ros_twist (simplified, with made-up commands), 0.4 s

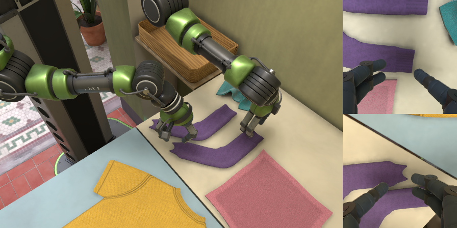R 448 -28 73, 0 0 -100, -96 -28 0, 35, tips 0 -27 146, 12 26 146, -12 26 146. L 631 140 71, -1 -1 -100, 30 95 -2, 43, tips 0 30 145, 12 -30 147, -12 -30 147. Base. Camera 683 -412 776, -33 51 -79, 84 54 0

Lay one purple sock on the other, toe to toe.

right_twist: {linear: {x: 0.004, y: 0.002, z: -0.102}, angular: {x: -0.01, y: -0.02, z: 0.02}}
right_gripper: {position: 0.036}
right_thumb: {thumb_x: 0.000, thumb_y: 0.000, thumb_z: 0.000}
right_index: {index_x: 0.000, index_y: 0.000, index_z: 0.000}
right_middle: {middle_x: 0.000, middle_y: 0.000, middle_z: 0.000}
left_twist: {linear: {x: 0.003, y: 0.017, z: -0.098}, angular: {x: 0.00, y: 0.00, z: 0.03}}
left_gripper: {position: 0.043}
left_thumb: {thumb_x: 0.000, thumb_y: 0.000, thumb_z: 0.000}
left_index: {index_x: 0.000, index_y: 0.000, index_z: 0.000}
left_middle: {middle_x: 0.000, middle_y: 0.000, middle_z: 0.000}
cmd_vel: {linear: {x: 0.000, y: 0.000}, angular: {z: 0.000}}
